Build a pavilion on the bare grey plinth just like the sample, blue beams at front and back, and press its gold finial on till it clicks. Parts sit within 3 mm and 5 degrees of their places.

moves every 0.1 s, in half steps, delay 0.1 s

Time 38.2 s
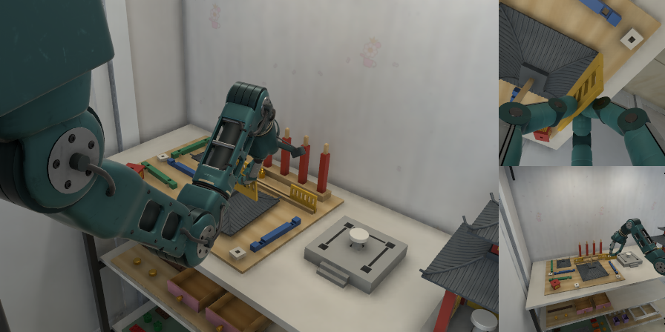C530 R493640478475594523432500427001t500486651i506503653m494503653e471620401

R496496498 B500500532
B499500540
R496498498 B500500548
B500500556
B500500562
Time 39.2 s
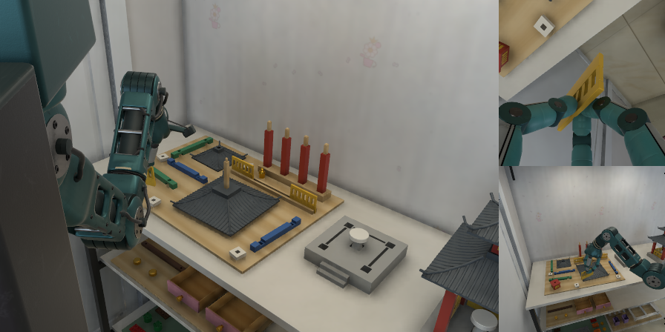C530 R430639487468594511467500406001t500486651i506503653m494503653e442620408

R500500500500498500500 B500500582
B500500582
B500500581
B500500579
B500500576
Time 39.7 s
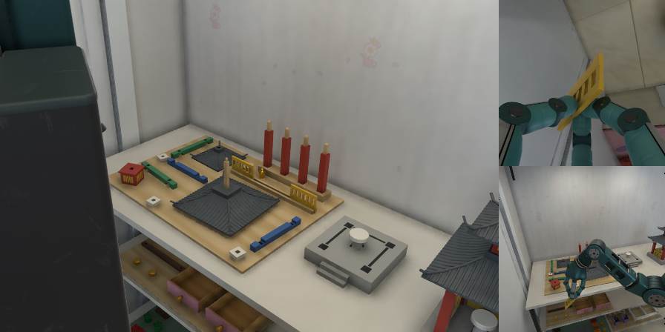C530 R383639477466594501498500400001t500486651i506503653m494503653e419620405

B500500572
B500500566
R502500501 B500500560
B500500553
B500500547
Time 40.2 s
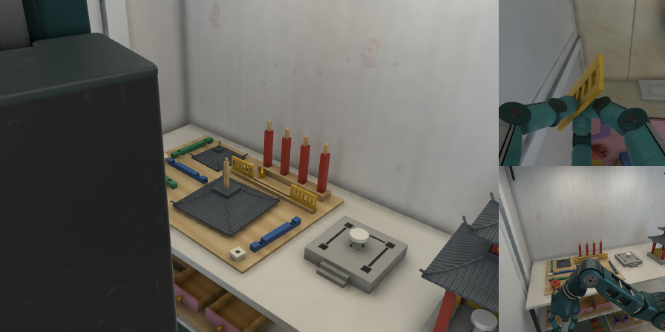C530 R346640457467594492525500403001t500486651i506503653m494503653e398620396

B500500538
R502500501 B500500530
B500500521
B500500512
R504500502500502500500 B501500503
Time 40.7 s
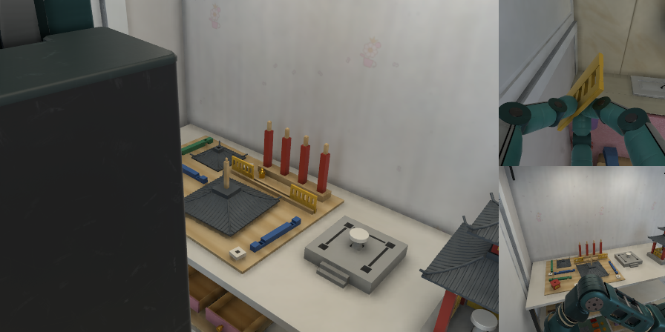C530 R334640447468594488534500406001t500486651i506503653m494503653e392620392

B503500494
B507500485
R499500502 B511500476
B515500468
B519499460
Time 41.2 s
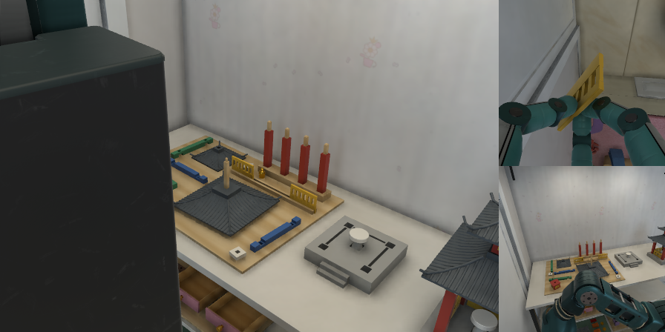C530 R339639456467594491528500404001t500486651i506503653m494503653e392620398

R501500503 B523499452
B526499447
B529498441
B532498434
R501502503 B535498430
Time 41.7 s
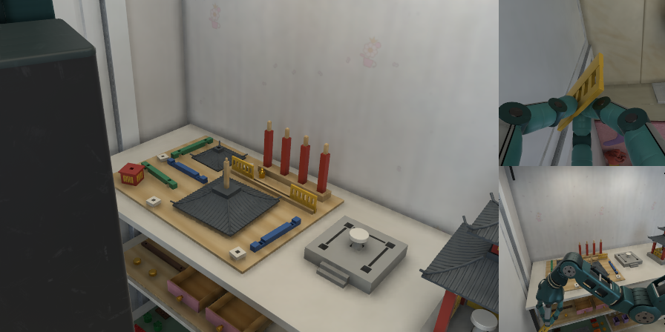C530 R358639486466594498507500400001t500486651i506503653m494503653e398620418

B537498427
R504500502 B538497422
B539497419
B540497419
B541497418
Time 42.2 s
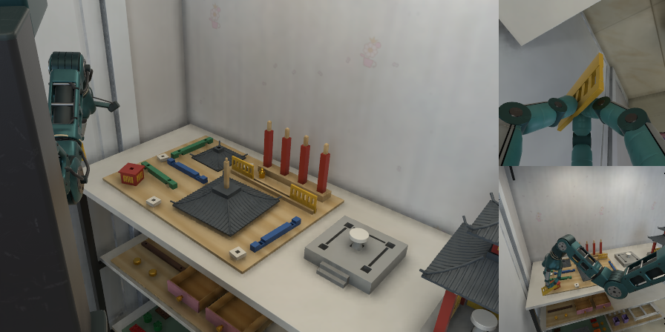C530 R395639520467594508478500403001t500486651i506503653m494503653e413620443

B541497418
B540497419
B539497420
B538497423
B536497427
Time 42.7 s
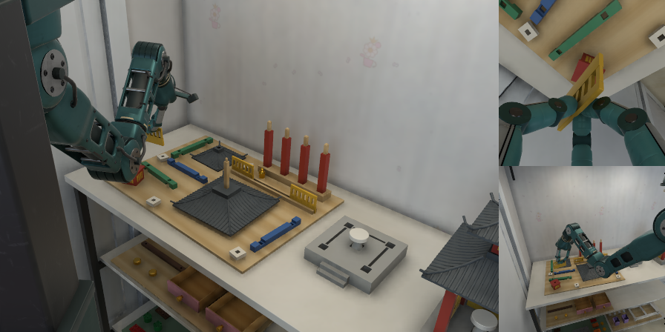C530 R442639542471594517449500414001t500486651i506503653m494503653e436620463

R500500500 B534497433
B531498438
B529498444
R498498499 B525498449
B522498455
